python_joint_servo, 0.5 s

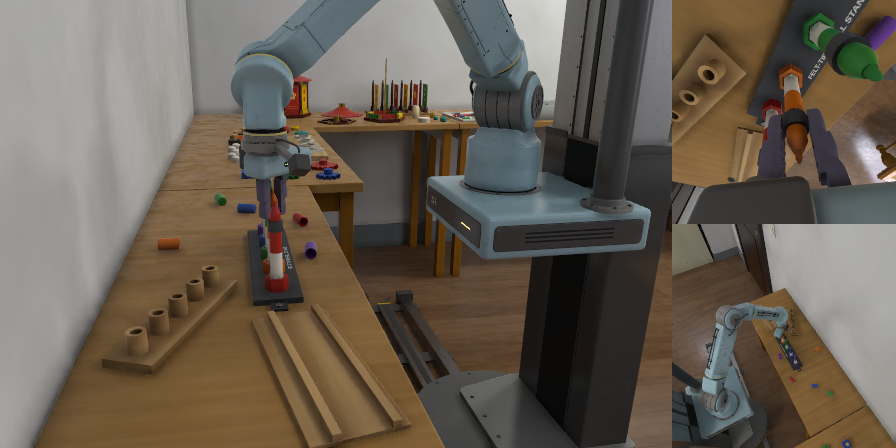R joints -45 46 -29 93 13 55 41, 555 253 116, 0 0 -100, -77 -63 0, 20. Torso joints 493. Base. Camera 595 1098 361, -16 -94 -30, -99 17 0
arm.servo_j([-0.793, 0.806, -0.499, 1.632, 0.224, 0.967, 0.722])
arm.gripper.move(0.020)
torso.move(0.493)
base.move(0.000, 0.000, 0.000)

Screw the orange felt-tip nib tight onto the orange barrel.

arm.servo_j([-0.968, 0.918, -0.835, 1.650, 0.499, 1.122, 1.588])
arm.gripper.move(0.000)
